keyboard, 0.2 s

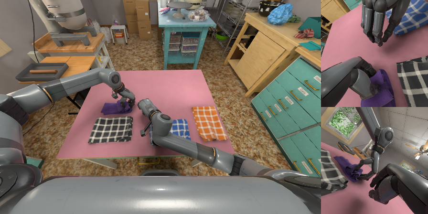R -105 515 353, -27 85 44, -46 -52 72, 6, tips 17 35 123, 25 59 125, 6 58 125, -14 59 121. L -217 552 403, -37 91 -19, -81 -42 -41, 16, tips 17 -32 122, 25 -64 124, 6 -66 124, -14 -63 121. Base. Head 0 54. Camera 695, 0 81 58, 100 0 0

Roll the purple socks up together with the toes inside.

L> a1 x16 thumb 1 -10 -3 index -1 6 -1 middle 0 4 -1
